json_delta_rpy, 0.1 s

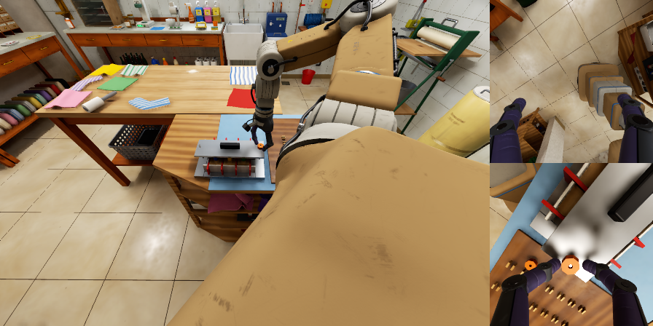R 240 -514 105, 0 0 -100, 92 -40 0, 30, tips 0 -23 146, 0 23 146. L 331 335 340, 0 0 -100, 0 -100 0, 126, tips 0 75 146, 0 -74 147. Base. Head -60 50. Camera 55 -68 565, 32 -55 -77, -87 -50 0

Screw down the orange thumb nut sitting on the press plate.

{"right": {"position": {"x": -0.5, "y": -0.2, "z": 0.2}, "rotation": {"roll": 0.1, "pitch": 0.0, "yaw": 11.2}, "grip": 0.25, "thumb": {"thumb_x": 0.0, "thumb_y": -1.4, "thumb_z": 0.1}, "index": {"index_x": 0.0, "index_y": 1.0, "index_z": 0.2}}, "left": {"position": {"x": -0.5, "y": 0.0, "z": 0.1}}}
